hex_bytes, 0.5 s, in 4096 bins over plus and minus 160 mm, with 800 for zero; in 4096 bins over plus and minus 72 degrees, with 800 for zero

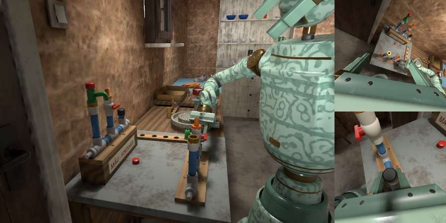R 132 392 820, -29 69 -67, -92 0 39, 35. L 200 -43 445, -57 73 37, 12 -36 92, 110. Base. Camera 1242, 0 31 95, 100 1 0

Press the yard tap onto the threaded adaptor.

82F8007947FD7FA805797800800800800800800000800800800
